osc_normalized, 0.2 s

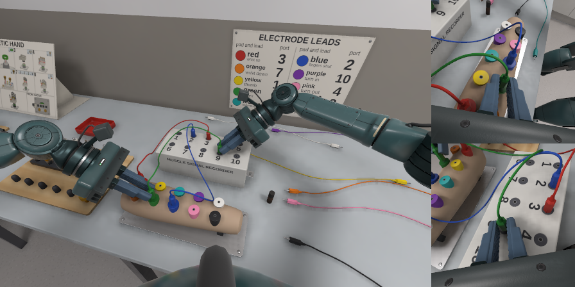R 513 -21 108, -18 76 -63, 97 25 2, 13. L 356 150 123, -7 -77 -64, -100 9 1, 13. Base. Head 0 42. Camera 111 0 483, 74 0 -67, 0 -100 0

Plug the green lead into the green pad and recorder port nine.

[0.000, 0.000, -0.045, 0.000, 0.000, 0.000, 1.00, -0.001, 0.001, -0.036, 0.000, 0.000, 0.000, 0.99, 0.000, 0.000, 0.000, 0.000, 0.000]
